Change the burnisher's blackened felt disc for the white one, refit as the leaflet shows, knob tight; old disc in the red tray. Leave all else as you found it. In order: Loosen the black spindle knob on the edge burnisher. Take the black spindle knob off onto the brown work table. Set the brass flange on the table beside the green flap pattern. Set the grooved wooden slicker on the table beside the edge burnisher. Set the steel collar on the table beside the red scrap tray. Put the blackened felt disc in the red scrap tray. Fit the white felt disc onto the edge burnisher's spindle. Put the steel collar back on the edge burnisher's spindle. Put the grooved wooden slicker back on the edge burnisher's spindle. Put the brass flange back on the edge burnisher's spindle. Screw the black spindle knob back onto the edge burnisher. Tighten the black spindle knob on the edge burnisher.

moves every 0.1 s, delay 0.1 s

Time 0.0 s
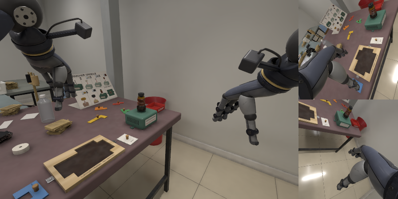C518 R554542330500600500476500597096t515488623i521606624m504606625r487607622l472604602e623537280 L441527344500600500524500403096t515512623i521394624m504394625r487393622l472396602e397518269 E486518

hold
R500499500 L500499500
R500496500e500496500 L500496500e500496500
R500492500e500492500 L500492500e500492500
R500489500e500489500 L500489499e500489500
R500486499e500486500 L500486499e500486500
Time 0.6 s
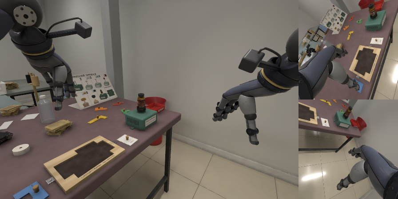C518 R554542330500600500476500597096t515488623i521606624m504606625r487607622l472604602e623537280 L441527344500600500524500403096t515512623i521394624m504394625r487393622l472396602e397517269 E486518

R500482499e500482500 L500482500e500482500
R500478500e500479500 L500478500e501479500
R500476500e499478501 L500476500e502478500
R500476500e499478501 L500476500e502478500
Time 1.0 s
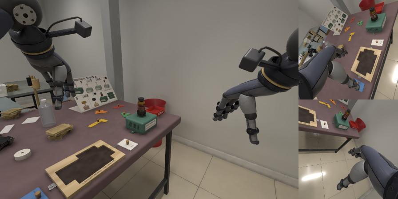C518 R555541330500600500477500597096t515488623i521606624m504606625r487607622l472604602e623536280 L441526344500600500524500403096t515512623i521394624m504394625r487393622l472396602e397516269 E486518

R500479500e500479500 L500479500e500480500
R500480500e500480500 L500479500e500480500
R500480500e500480500 L500480500e500480500
R500479500e500480500 L500479499e500480500
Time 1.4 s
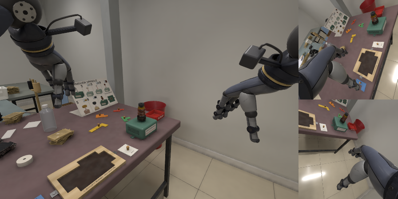C518 R555540330500600500477500597096t515488623i521606624m504606625r487607622l472604602e623536281 L441525344500600500523500403096t515512623i521394624m504394625r487393622l472396602e398517269 E486518

R500480499e500480500 L500481500e499481500
R499480499e500480500 L500481500e499480500
R499479500e500479500 L499479500e500479500
R500480500e500480500 L500479500e500479500
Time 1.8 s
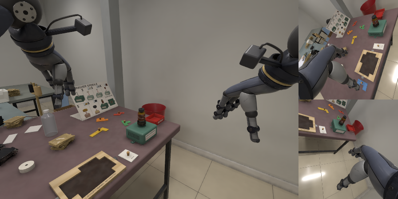C518 R554540330500600500476500597096t515488623i521606624m504606625r487607622l472604602e623536281 L441526344500600500524500403096t515512623i521394624m504394625r487393622l472396602e398517269 E486518

R500479500e500480500 L500479500e500479500
R500480500e500480500 L500480500e500480500
R500481500e500480500 L500480499e500480500
R500479500e500480500 L500479499e500480500
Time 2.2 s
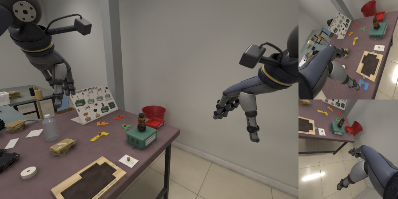C518 R554540330500600500476500597096t515488623i521606624m504606625r487607622l472604602e623536281 L441525344500600500523500403096t515512623i521394624m504394625r487393622l472396602e398517269 E486518

R500479500e500479500 L500479500e500480500
R500480500e500480500 L500480500e500480500
R500481500e500481500 L500481500e499480500
R500480500e500480500 L500480500e500479500
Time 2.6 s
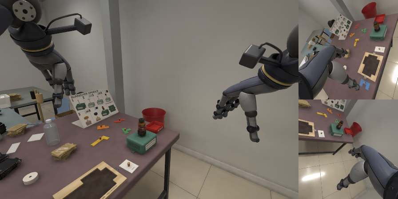C518 R554540330500600500476500597096t515488623i521606624m504606625r487607622l472604602e623537281 L441525344500600500523500403096t515512623i521394624m504394625r487393622l472396602e398517269 E486518

R500480499e500479499 L500480500e500480500
R500480499e500480499 L500481500e499481500
R500480500e500480500 L500480500e500480500
R500479500e500480500 L500479500e500479500
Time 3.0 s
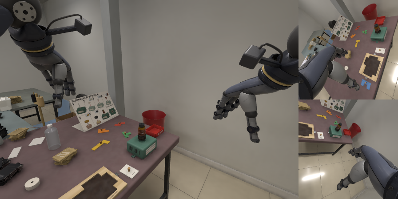C518 R555540330500600500476500597096t515488623i521606624m504606625r487607622l472604602e623535281 L441526344500600500524500403096t515512623i521394624m504394625r487393622l472396602e398516269 E486518

R500479500e500479500 L500479499e500479500
R500479500e500479500 L500479499e500480500
R500480500e500480500 L499480500e500480500
R500479500e500480500 L500480500e500480500
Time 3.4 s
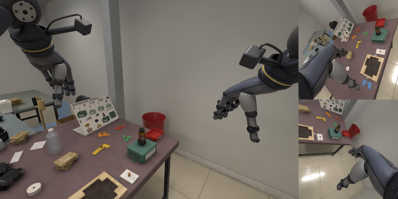C518 R555540330500600500477500597096t515488623i521606624m504606625r487607622l472604602e623535281 L441525344500600500524500403096t515512623i521394624m504394625r487393622l472396602e397516269 E486518

R500479500e500480500 L500479500e500479500
R500480499e500480500 L500480500e500479500
R500481499e500480500 L500480500e499480500
R500479500e500479500 L500479499e500479500
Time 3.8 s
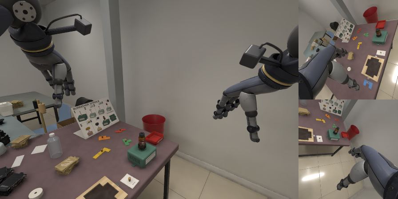C518 R555541330500600500476500597096t515488623i521606624m504606625r487607622l472604602e623537281 L441526344500600500524500403096t515512623i521394624m504394625r487393622l472396602e397517269 E486518

R500479500e500479500 L500479499e500479500
R499482500e501481500 L500482500e499481500
R500486500e502483499 L500486500e497482500
R500490500e501487499 L500490500e498487500
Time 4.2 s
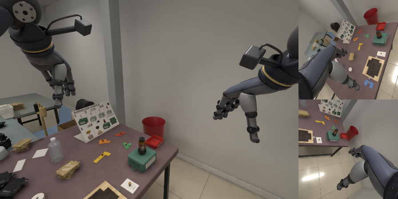C518 R554541330500600500476500597096t515488623i521606624m504606625r487607622l472604602e623536280 L441526344500600500524500403096t515512623i521394624m504394625r487393622l472396602e397516269 E486518

R500493500e500492499 L500493500e500493500
Le500497500
hold
hold
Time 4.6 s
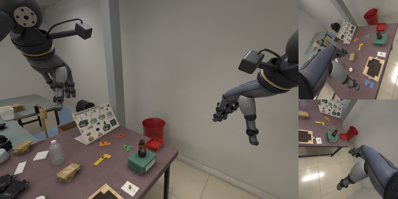C518 R554542330500600500476500597096t515488623i521606624m504606625r487607622l472604602e623537280 L441528344500600500524500403096t515512623i521394624m504394625r487393622l472396602e397518269 E486518

hold
hold
B501500498
B504500491
B508500480
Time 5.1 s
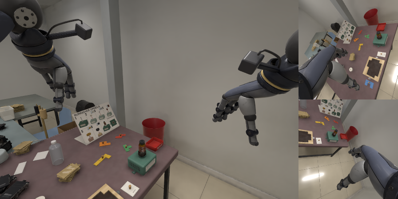C518 R555542330500600500476500597096t515488623i521606624m504606625r487607622l472604602e624537280 L441528344500600500524500403096t515512623i521394624m504394625r487393622l472396602e397518270 E486518

R501500501 L501500502 B513500467
B519499456
L502500503 B523499446
R502501502 L502500503 B526499439
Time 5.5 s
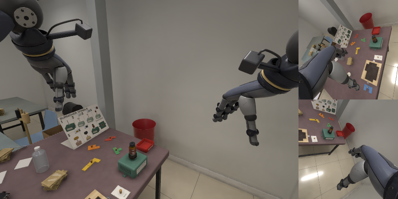C518 R555542330500600500477500597096t515488623i521606624m504606625r487607622l472604602e624537280 L441527344500600500524500403096t515512623i521394624m504394625r487393622l472396602e397518270 E486518

B529498432
B531498426
L502500500 B532498424
R502500500 B532498424
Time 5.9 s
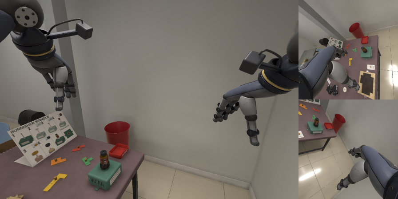C518 R555542330500600500477500597096t515488623i521606624m504606625r487607622l472604602e625538278 L441527344500600500524500403096t515512623i521394624m504394625r487393622l472396602e399518274 E486518

B532498424
B531498428
R500499499 B528498433
B525498440
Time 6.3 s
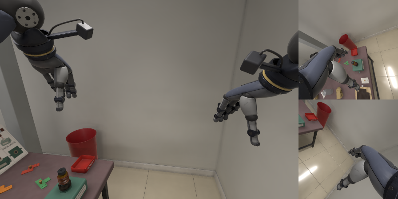C518 R555542330500600500476500597096t515488623i521606624m504606625r487607622l472604602e624538279 L441528344500600500523500403096t515512623i521394624m504394625r487393622l472396602e397518269 E486518

B522498448
B518499459
R499499499 L499499498 B513499470
R498499499 B509499481
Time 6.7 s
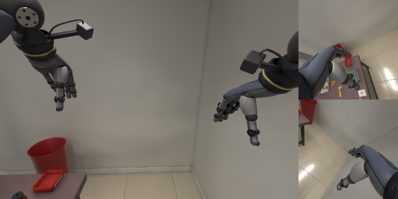C518 R555542330500600500476500597096t515488623i521606624m504606625r487607622l472604602e623537279 L441528344500600500524500403096t515512623i521394624m504394625r487393622l472396602e397518269 E486518

L497499497
R498499498 B506499501
B514499504
B524500507
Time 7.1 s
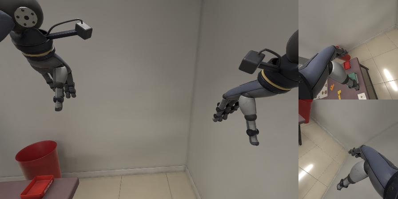C517 R554542330500600500476500597096t515488623i521606624m504606625r487607622l472604602e623537282 L441527344500600500524500403096t515512623i521394624m504394625r487393622l472396602e396518272 E486518

B533500512
B543500514
B551500515
B557501517
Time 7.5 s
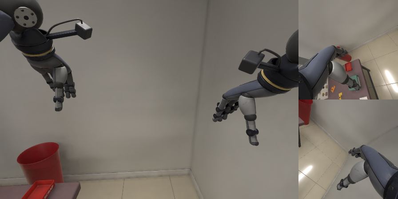C518 R554542330500600500476500597096t515488623i521606624m504606625r487607622l472604602e623537280 L441527344500600500524500403096t515512623i521394624m504394625r487393622l472396602e396518270 E486518

B561501519
B564501518
B567501518
B567501519
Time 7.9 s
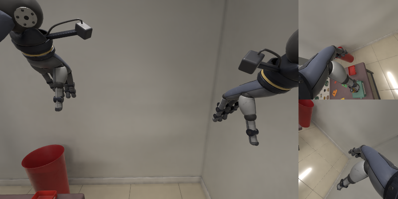C518 R554542330500600500476500597096t515488623i521606624m504606625r487607622l472604602e623537280 L441527344500600500524500403096t515512623i521394624m504394625r487393622l472396602e397518270 E486518

B565501519
B562501518
B558501516
B552501514
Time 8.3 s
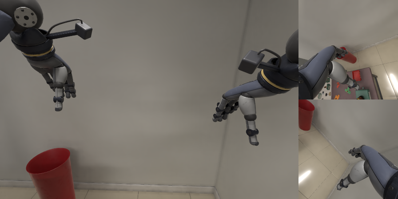C518 R554542330500600500476500597096t515488623i521606624m504606625r487607622l472604602e623537279 L441528344500600500524500403096t515512623i521394624m504394625r487393622l472396602e397518269 E486518

B544501512
B536501509
B527501506
B517501503
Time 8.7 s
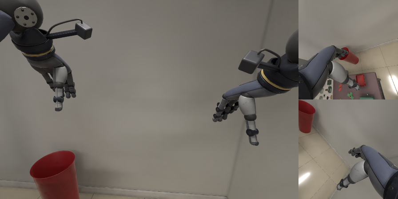C518 R555542330500600500476500597096t515488623i521606624m504606625r487607622l472604602e623537280 L441528344500600500524500403096t515512623i521394624m504394625r487393622l472396602e397518269 E486518

B507501501
B501500504
B499500512
B500501522
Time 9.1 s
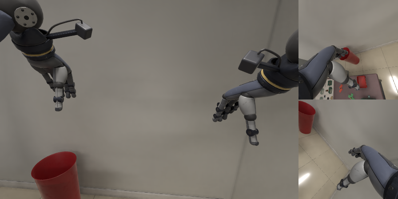C518 R554542330500600500476500597096t515488623i521606624m504606625r487607622l472604602e623537281 L441527344500600500523500403096t515512623i521394624m504394625r487393622l472396602e396518269 E486518

L497501501 B501501532
R496501503 B502501541
L497501501 B502501549
B502501556
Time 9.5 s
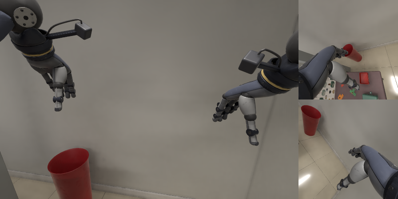C518 R554542330500600500476500597096t515488623i521606624m504606625r487607622l472604602e622537282 L441528344500600500524500403096t515512623i521394624m504394625r487393622l472396602e395518267 E486518

R500499498 L499499497 B502501563
B502501569
B502501573
R498500501 B503501576
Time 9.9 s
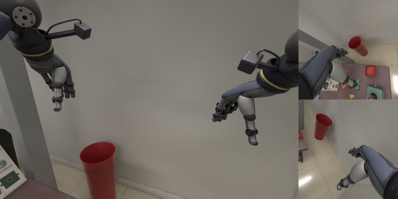C518 R554542330500600500476500597096t515488623i521606624m504606625r487607622l472604602e623537280 L440527344500600500524500403096t515512623i521394624m504394625r487393622l472396602e396518269 E486518

L499500500 B503501579
B503501580
B503501580
B502501578
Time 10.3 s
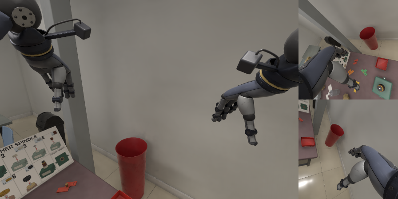C518 R554542330500600500476500597096t515488623i521606624m504606625r487607622l472604602e621537284 L440528344500600500524500403096t515512623i521394624m504394625r487393622l472396602e395518266 E486518

B502501576
B502501573
B502501569
B502501563
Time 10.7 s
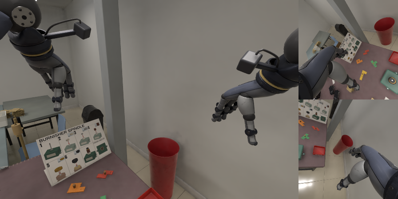C518 R554542330500600500476500597096t515488623i521606624m504606625r487607622l472604602e623537280 L440528344500600500524500403096t515512623i521394624m504394625r487393622l472396602e396518269 E486518

B502501557
B501501549
R502500499 B501501541
L502499500 B501501533
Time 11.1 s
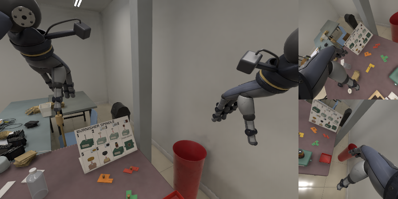C518 R554542330500600500476500597096t515488623i521606624m504606625r487607622l472604602e622537282 L440528344500600500524500403096t515512623i521394624m504394625r487393622l472396602e396518267 E486518

B501501524
B500501515
R502500500 L502500500
hold
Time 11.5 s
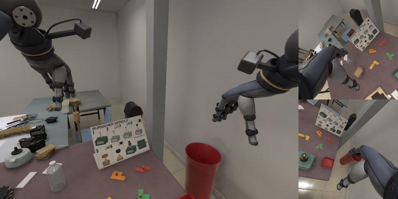C518 R554542330500600500476500597096t515488623i521606624m504606625r487607622l472604602e624537280 L441528344500600500524500403096t515512623i521394624m504394625r487393622l472396602e397518269 E486518

hold
hold
hold
B500500500
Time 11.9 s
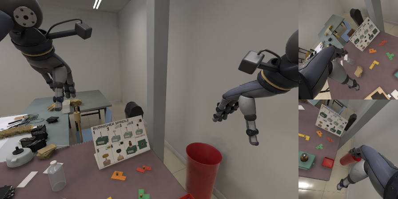C518 R555542330500600500476500597096t515488623i521606624m504606625r487607622l472604602e623537280 L441527344500600500524500403096t515512623i521394624m504394625r487393622l472396602e397518269 E486518

E504510
E515535
E529568
E541596
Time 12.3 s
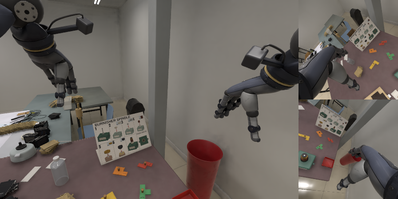C525 R560539327500600500482500598096t515488623i521606624m504606625r487607622l472604602e626534274 L447524348500600500518500402096t515512623i521394624m504394625r487393622l472396602e399515275 E489525

E547608
E544602
E533576
hold
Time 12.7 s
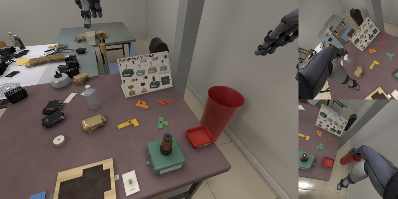C550 R578530319500600500501500600096t515488623i521606624m504606625r487607622l472604602e633525254 L471515360500600500499500400096t515512623i521394624m504394625r487393622l472396602e410506299 E500550

hold
hold
hold
hold
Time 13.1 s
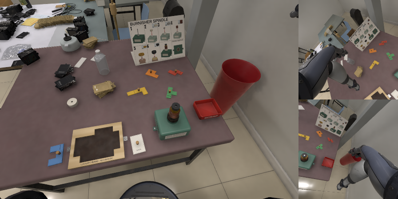C553 R581529317500600500504500600096t515488623i521606624m504606625r487607622l472604602e633524251 L475514362500600500496500400096t515512623i521394624m504394625r487393622l472396602e412504302 E502553

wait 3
Ri501500500r500494501l500499500
Ri502500500m501500500r500467498l502482507
Rm502500500r502439474l505451500
Ri502500500m502500500r502447453l507439474
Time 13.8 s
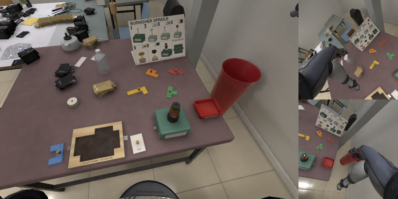C553 R581529317500600500504500600096t515488623i523605624m505606625r486566616l473579609e633524251 L475514362500600500496500400096t515512623i521394624m504394625r487393622l472396602e412504302 E502553

Rr504473453l505459452
Rl503487463
Rr500499492l500500483
Rr500500498
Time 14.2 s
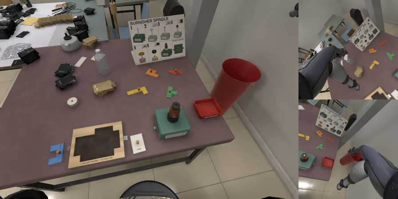C553 R581529317500600500504500600096t515488623i524605624m506606625r490539570l478538562e633524251 L475514362500600500496500400096t515512623i521394624m504394625r487393622l472396602e412504302 E502553

R497504501500502500500t500507501i500490501m500492500r500501496l500501497 L496504499500499499500
R491514503500506500500t500512501i500485501m500488500 L488513498500498498500
R483525506500511500500t500513501i500487500m500488500r500500498 L478523498501497497500
R475534509500515500500t500512500i500489500m500488500 L469532497501496495500
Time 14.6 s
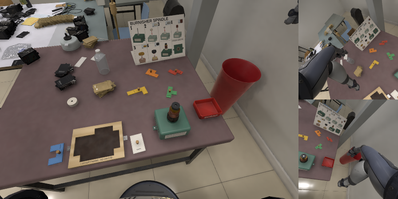C553 R577535319500600500513500599078t515499624i524591625m506595625r490540566l478539560e632523253 L470519361502600501499501400096t515512623i521394624m504394625r487393622l472396602e405508301 E502553

R471540511500518500500t500513500i500488500m500488500 L464537496501494494500
R471542511500519500500t500512500i500495500m500488500e486485526 L463538496501494494500
R472542511500519500500t500505500i500496500m500495500e481482531 L464538496501495495500
R473542510500519500500t500503500i500498500m500496500 L465538495500495495500
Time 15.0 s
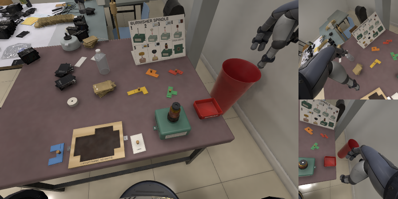C553 R564555324500600500543500590053t515513624i524581625m506581625r490540566l478539560e627517264 L454538360512599503508502400096t515512623i521394624m504394625r487393622l472396602e388521295 E502553

R473542510500519500500t500504500i499495500r500500499l501500499 L465538495500494494500e468525474
R472542511500519500500t500501500i500499500r500501500l501500500 L465539496501494494500
R471542511501519500500r500501500 L464539496501494494500
R472542511501519500500t500499500r500500501 L464538496501494494500
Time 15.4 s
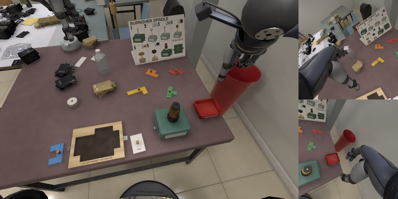C553 R551574329501600500567500574050t515514624i524579625m506579625r490541566l479539560e613513284 L438555358521598506518502402096t515512623i521394624m504394625r487393622l472396602e375533283 E502553

R473542511500519500500e457504542 L465538495501494495500
R473542510500519501500 L466538495501495495500
R472541510500519501500 L465538495501495494500
R472542510500519500500 L464539495501494494500
